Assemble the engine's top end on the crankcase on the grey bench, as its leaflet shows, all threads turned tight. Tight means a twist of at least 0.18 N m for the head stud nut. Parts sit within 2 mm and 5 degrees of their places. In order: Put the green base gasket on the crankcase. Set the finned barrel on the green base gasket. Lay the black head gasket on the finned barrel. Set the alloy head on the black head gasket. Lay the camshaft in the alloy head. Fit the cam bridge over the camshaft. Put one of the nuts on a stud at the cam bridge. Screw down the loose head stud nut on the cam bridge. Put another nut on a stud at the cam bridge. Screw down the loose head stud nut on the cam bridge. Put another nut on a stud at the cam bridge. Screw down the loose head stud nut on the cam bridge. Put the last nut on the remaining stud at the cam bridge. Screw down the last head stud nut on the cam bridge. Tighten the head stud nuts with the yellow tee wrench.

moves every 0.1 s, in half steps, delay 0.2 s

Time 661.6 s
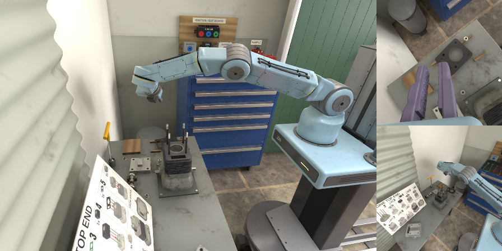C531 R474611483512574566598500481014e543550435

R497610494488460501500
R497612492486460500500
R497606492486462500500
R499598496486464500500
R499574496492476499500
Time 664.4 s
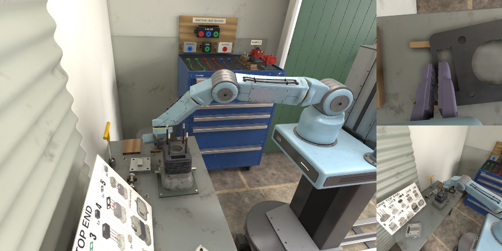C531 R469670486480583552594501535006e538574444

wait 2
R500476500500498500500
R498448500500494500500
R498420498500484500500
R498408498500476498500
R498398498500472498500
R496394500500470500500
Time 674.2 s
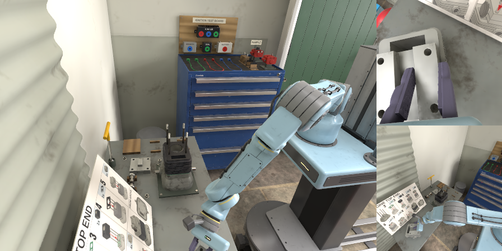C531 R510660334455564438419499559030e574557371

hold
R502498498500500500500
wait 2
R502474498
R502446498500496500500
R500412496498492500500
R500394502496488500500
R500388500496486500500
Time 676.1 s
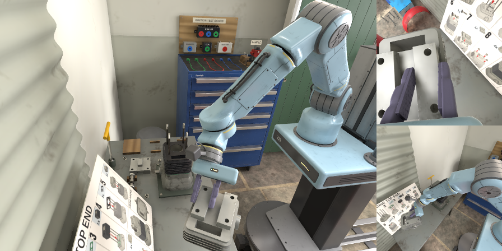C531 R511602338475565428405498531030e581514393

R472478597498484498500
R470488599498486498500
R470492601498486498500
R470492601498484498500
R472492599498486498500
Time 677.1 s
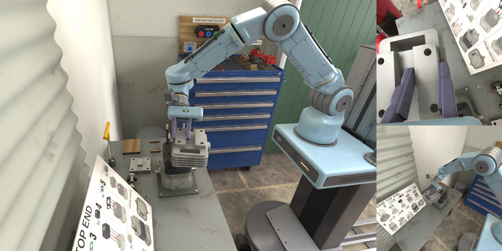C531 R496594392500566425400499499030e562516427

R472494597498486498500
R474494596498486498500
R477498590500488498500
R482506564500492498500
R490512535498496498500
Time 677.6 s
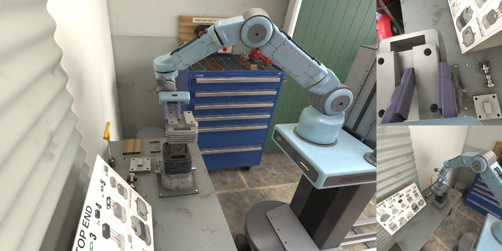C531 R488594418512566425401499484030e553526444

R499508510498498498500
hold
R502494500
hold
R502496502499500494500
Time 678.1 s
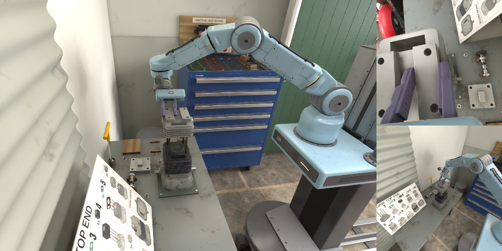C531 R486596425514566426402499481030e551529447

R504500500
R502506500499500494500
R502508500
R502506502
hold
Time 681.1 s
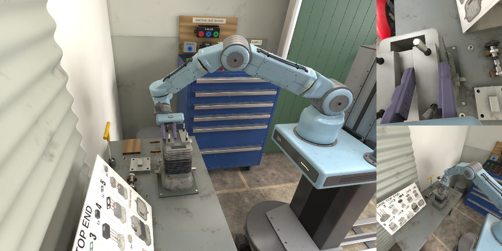C531 R486621425515565425402501481030e544544446

hold
R502502500
hold
R498502500
R496494500500500500500
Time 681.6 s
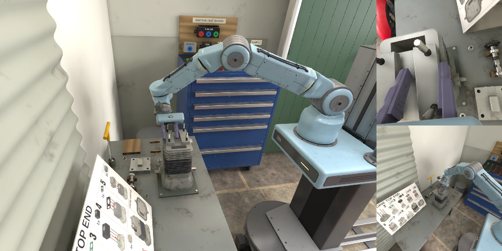C531 R486621425515565425402501481037e544544446

R498478500
R500462500
R500452500
R500456500
R500464500
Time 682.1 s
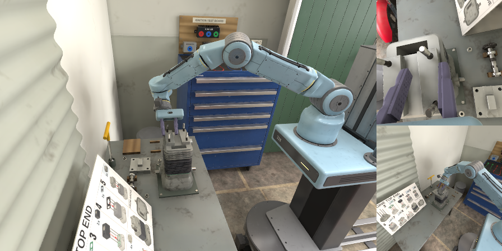C531 R486614425515565425402501481037e546540447

R500478500
hold
hold
hold
hold
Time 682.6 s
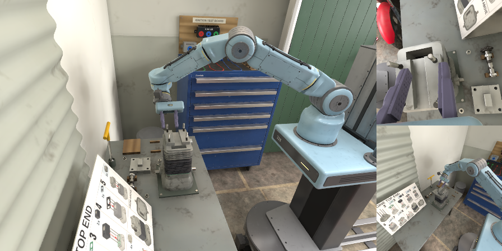C531 R486609425515565425402501481037e547537447

hold
hold
R498502500
hold
R500500500
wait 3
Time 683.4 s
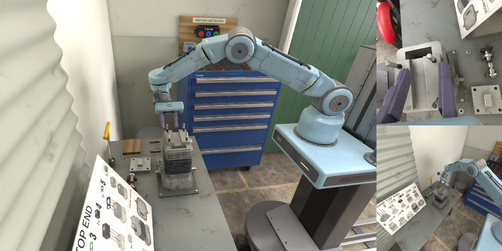C531 R486609425515565425402501481037e547537447

R498498498498500500500e499504492
R497496494496502501500
R493496489496502501500
R491494489494504501500
R490494487492506503500
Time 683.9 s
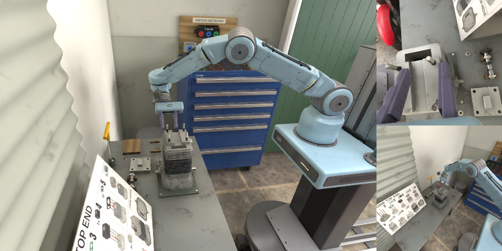C531 R485608424514563424402500482037e547538446

R490492485489506505500
R488488482489506505500e499502496
R484488480488506503500e501504492
R483486476485508504500e499504494
R481484475485510506500e499500496
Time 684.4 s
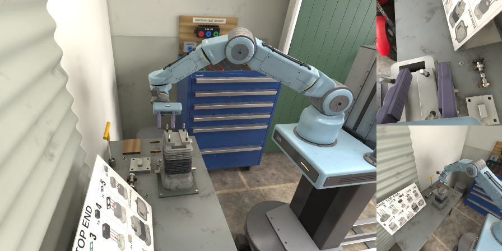C531 R482606420509557418401496487037e547538446

R479480473483510506500e498502498
R477478473481512506500e498504498
R475476475479514506500e499504496
R475474475479514506500e497504496
R471472474479514507500e497504496
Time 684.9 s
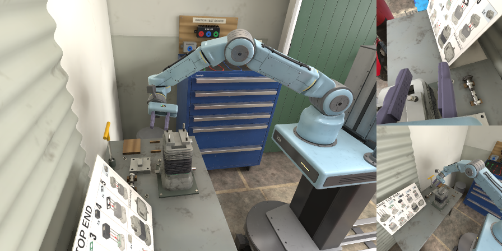C531 R476600412496541409401489499037e547539444

R469470476477516507500e499504496
R468468478475516507500e499506496
R468466480475518507500e499504496
R466464484473520507500e499504496
R465462486473520507500e499504494
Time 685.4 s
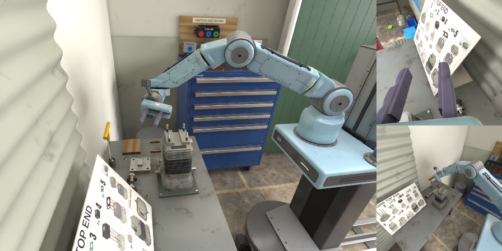C531 R467592405480520404403484517037e546540443

R463462489471522507500e497506494
R462460495471524507500e499504494
R462462501471524507500e499506494
R463462504471524505500e497506494
R463462510469526504500e497506494
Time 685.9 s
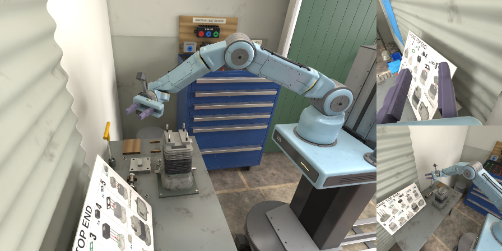C531 R457581403460492409410486541037e546542441

R464464516469528504500e497506494
R463466520467528504500e499506494
R465470524468528502500e497508494
R466474530468530500500e499506492
R469478537468532500500e497506492
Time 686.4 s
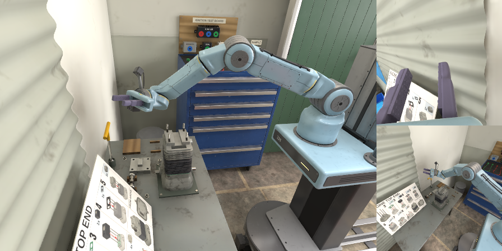C531 R447571408439466428424499565037e545544439

R471480541468532500500e497506492
R472486545468532498500e499506492
R476492551468534498500e497508492
R482500552468534498500e499506492
R485506555466534496500e499506492
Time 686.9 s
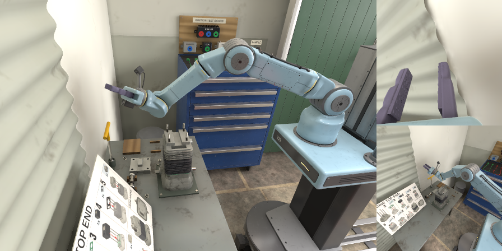C531 R439567419422449463446523581037e544545437

R487514555466532494500e499508492
R491518557467534492500e497508492
R495524560465534492500e499506492
R499530560463534489500e499504494
R501536561463534487500e499504496
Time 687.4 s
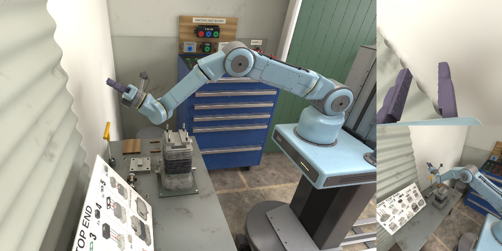C531 R436570435414449506475552582037e544547435

R505542561461534487500e499506496
R507548557457532487500e499506496
R512552550455530486500e498504498
R515556544455528486500e498504498
R518558536455528486500e498504498
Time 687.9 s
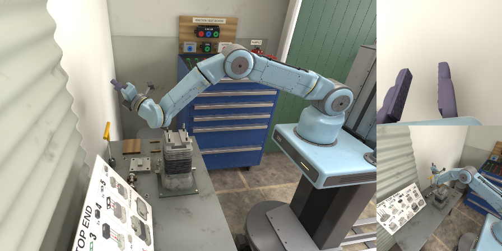C531 R438582451417470548505581559037e544548434

R519556525455526488500e500502500
R523554513453524488500
R522552505451524490500
R521544493453522492500
R520542482453520492500e500496496
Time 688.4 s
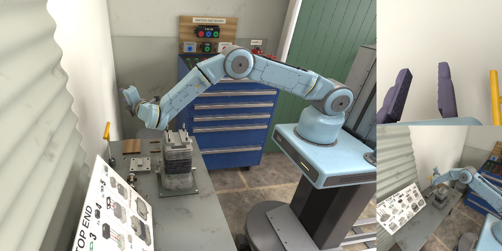C531 R443597457431506572523596515037e543549435

R519536474453520492500e503494494
R516532468455518492500e502496498
R517532462454516494500e502494500
R517530456452514494500e502492502
R516524452455512492500e502492502
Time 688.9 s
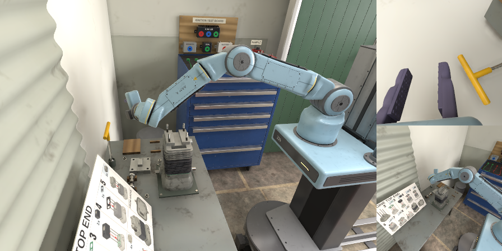C531 R448608449445543572528590468037e544547434

R514520447457512493500e502494502
R515518443459512493500e502494500
R513514445460510495500e502494502
R511510443462508495500e502496502
R511506441463508493500e502496502
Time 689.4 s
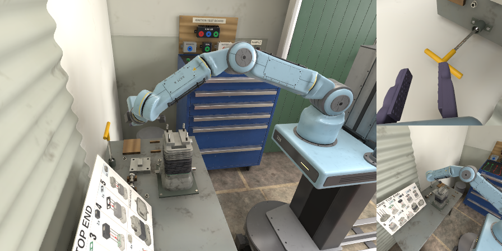C531 R452613436454569556527571435037e544546434

R509502443465508494500e502496498
R509498445464508496500
R509496445468506496500
R506492448470504496500
R506492450470504496500e502494498
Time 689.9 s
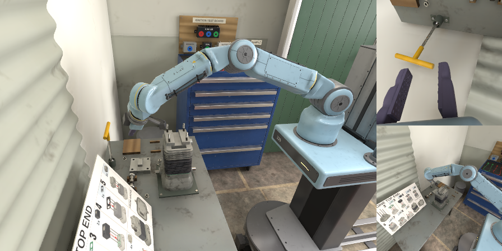C531 R455614419462587530524540412037e545544435

R506490454472504497500
R505486456476504497500
R505488462478504497500
R504488466480504498500
R504488470484502498500e502494496
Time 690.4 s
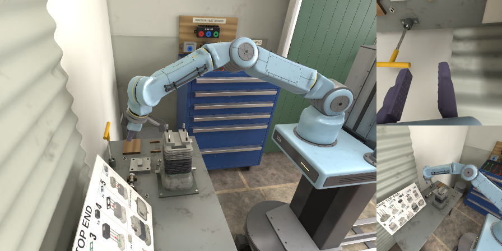C531 R456611407465593509521517404037e545543436

R503490474486502498500e503494494
R501492478488502499500e502498498
R500492484490502499500
R502494486492500499500
R501496490494500499500
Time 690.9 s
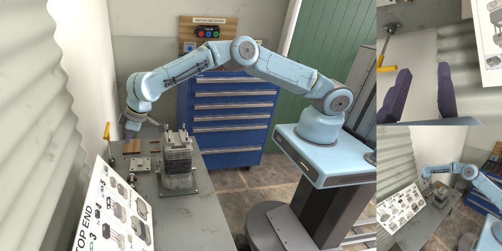C531 R457608400466594497519504402037e546542435

R500498496
hold
hold
R500504500500500500482
R500526500
R500552500e486534516
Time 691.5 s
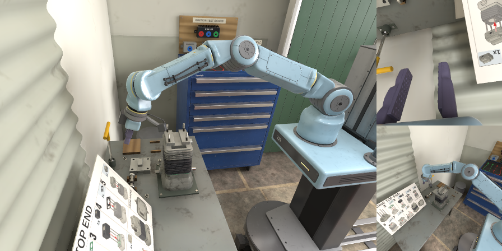C531 R457608398467594495519501402037e546542435

R500570500e481550526
R500582502e479560526
R500584500e482560518
R500586500
R500586500
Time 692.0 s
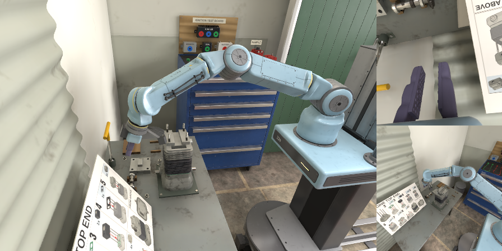C531 R457622398467594495519501402019e542552440

R500586498
R500588500
R500582502
R500568500
R500552500
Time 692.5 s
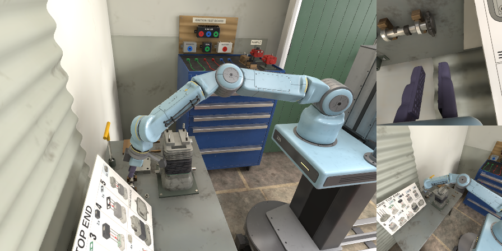C531 R457649398467594495519501402019e539571439

R500526500
R500508500
hold
hold
hold
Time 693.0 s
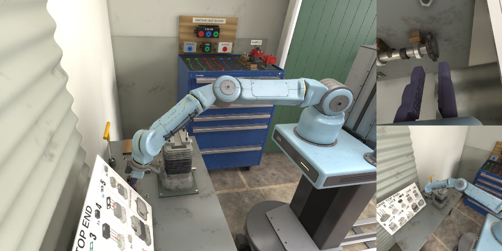C531 R457658398467594495519501402019e539577438

Re503488490
Re503482478
hold
Re502488480
Re503486476
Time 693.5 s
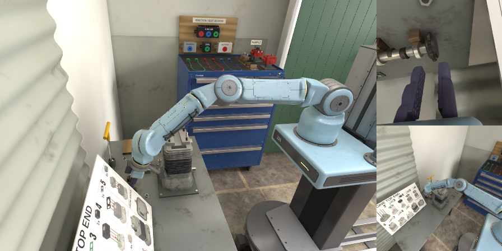C531 R457658398467594495519501402019e539575435

Re503488478
R502502500e502492484
Re501496492
hold
hold
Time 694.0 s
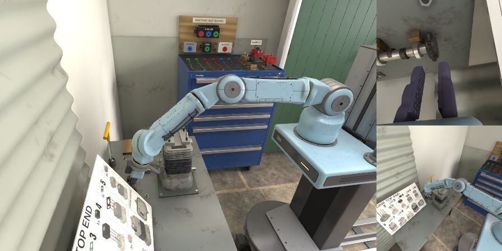C531 R457658398467594495519501402019e540572430

hold
R498502500
R492510499
R486518496
R488526497e498548502
R496528500500500500481
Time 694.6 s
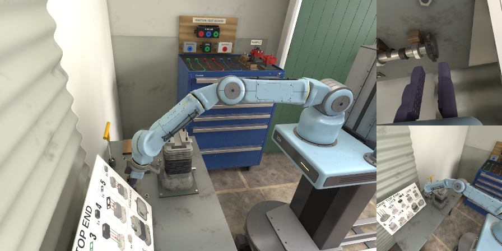C531 R456659398467594495519501402019e540576429

R499518506
R500504504
hold
R498500502
hold
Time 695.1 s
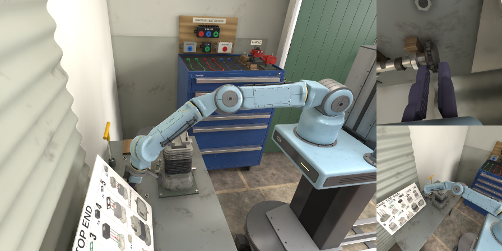C531 R455663398467594494519501402013e539581430

hold
Re499506508
hold
hold
hold
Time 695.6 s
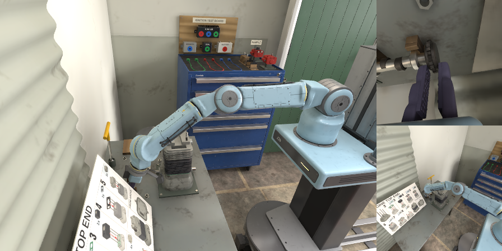C531 R454664398467594495519501402013e539582431

R500476500
R500448500e497464524
R500422502e498448530
R500410502
R500396500
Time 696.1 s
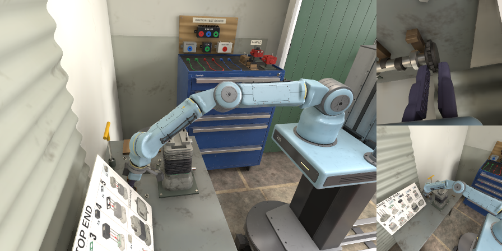C531 R454656399467594494519501402013e539575435

R500392500
R500390500
R502392500e510444515
R504392500
R509392505
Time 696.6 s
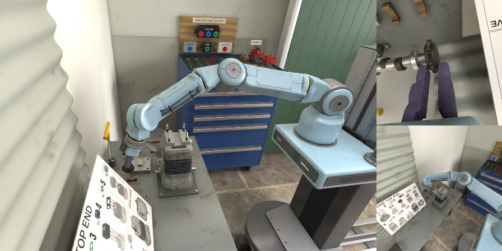C531 R454631399467594494519501402013e540560439

R527398509
R546410516500500500500
R567432526
R583456532
R594476536
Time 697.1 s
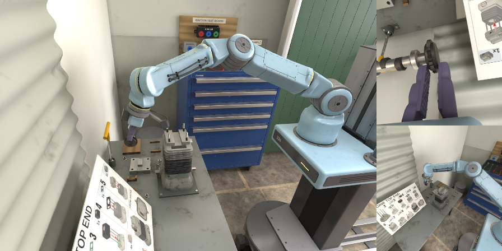C531 R462601401467594494519501402013e548535449

R600490536
R604498539500502498500
R600504538e561430530
R579526530
R554550521
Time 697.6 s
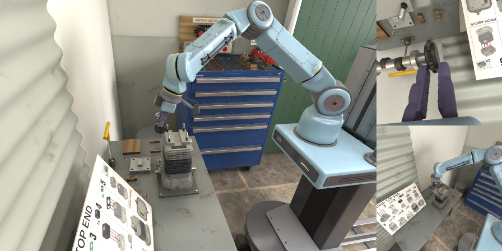C531 R488597411467594495518500402013e564514462

R525558509
R508548503
R502528500
hold
hold
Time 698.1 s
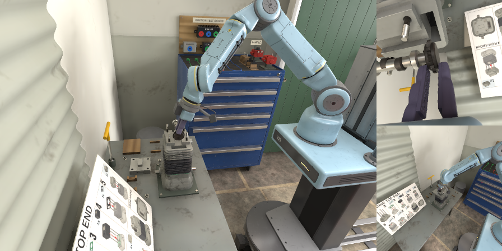C531 R498608415467594494518500402013e564513462

hold
R500512500
R500524500
R500528500502500500500
R500524500
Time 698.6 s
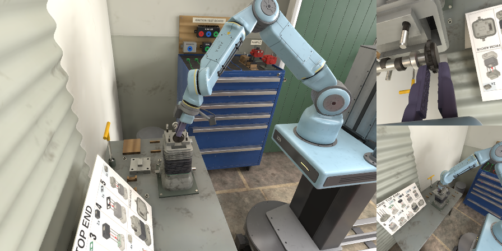C531 R498611415468594494518500402013e564514462

R502520500
R500516500
R500508500
hold
hold
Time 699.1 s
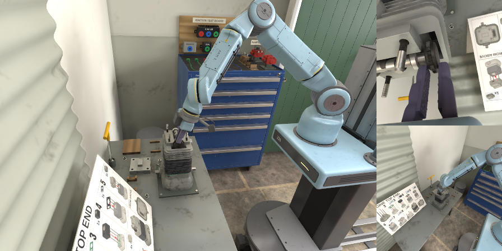C531 R498617415467594495518501402013e561517460

R500506500498500500510
R500506500498500500505
hold
hold
R499500506
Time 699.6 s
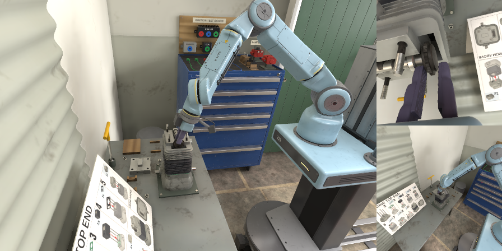C531 R499617414467594495518501402020e561517460

R500498504
R500484504
R498464500500502500500
R491454505500510498500
R482456514498520496500
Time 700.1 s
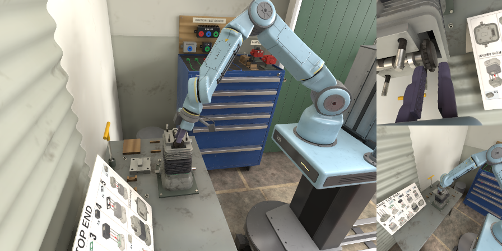C531 R498615415467594495518501402018e561517460

R473470525499532494500
R462486534497544492500
R455498537497552492530
R455502539497554492500
R457502539497554490500
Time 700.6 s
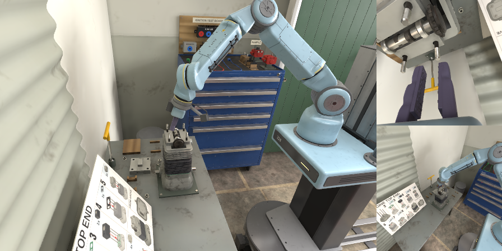C531 R490607422472596503483498401018e562516460

R457502537497552490500e472536495
R455500537497554492500e469546506
R455500539495554491500e468554512
R455500539495552491500e468558514
R455500539495554493500e468562512
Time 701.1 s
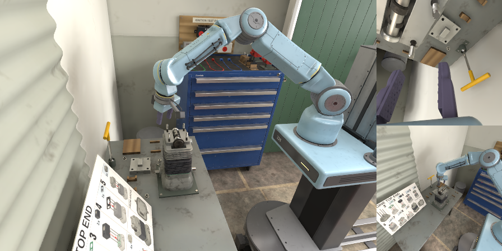C531 R478607432485598511437499423048e554527459

R455502537493554495500e469564508
R455502535493554495500e469570502
R455502535493552495500e470574496
R458502531492548497500e471572486
R462504530492546499500e475568477
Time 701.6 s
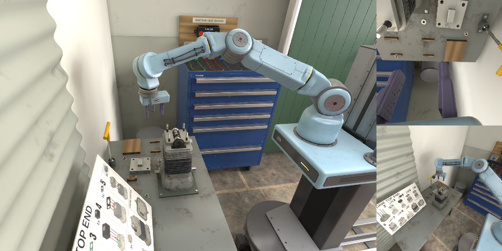C531 R466607442496600509407499463048e545546461

R471508523492542499500e479566473
R476514517492540499500e480568463
R482526514494542499500e486562466
R489540507492548501500e491544493
R494552503492552503500e497528526
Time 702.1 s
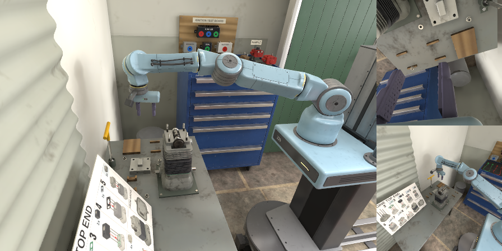C531 R458610448499600502400499504048e540564453

R496556503492554503500e505518545
R498558500491554505500e505516557
R498556500493552507500e507512555
R498558500493552509500
R496556498493552509500
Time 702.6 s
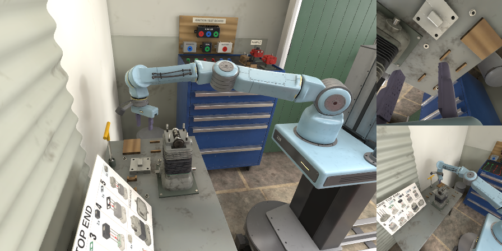C531 R457624448495600495412498548048e540569461

R498558500493554507500
R498558500493554507500
R498558502493552509500
R498558502495552509500
R498554502495548507500
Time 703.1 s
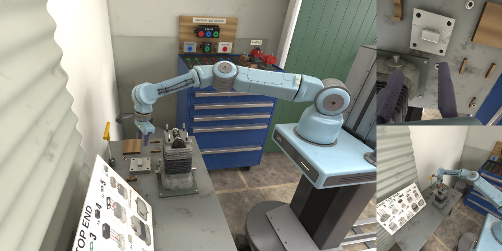C531 R456642448483598494452497588048e542573471

R498548498495544507500
R500540500495532505500
R500536500498518504500
R500528502498508502500
hold
